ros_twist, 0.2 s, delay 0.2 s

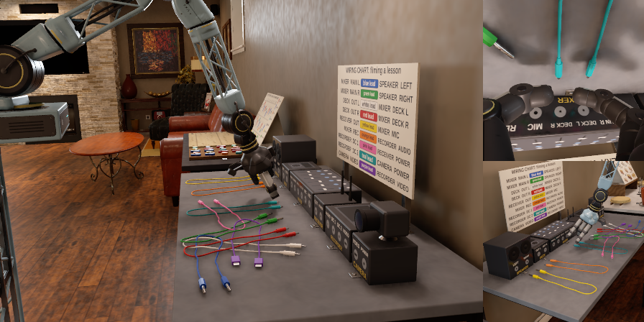R 808 -36 56, 43 5 -90, 13 98 12, 22, tips 0 -24 158, 30 124 158, 0 21 160, -30 124 158. Camera 284 -1398 469, 29 94 -20, 95 -30 -3

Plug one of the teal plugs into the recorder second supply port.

twist: {linear: {x: -0.011, y: 0.002, z: -0.082}, angular: {x: 0.00, y: 0.00, z: 0.00}}
gripper: {position: 0.023}
thumb: {thumb_x: 0.000, thumb_y: 0.000, thumb_z: 0.000}
index: {index_x: 0.000, index_y: 0.000, index_z: 0.000}
middle: {middle_x: 0.000, middle_y: 0.000, middle_z: 0.000}
ring: {ring_x: 0.000, ring_y: 0.000, ring_z: 0.000}
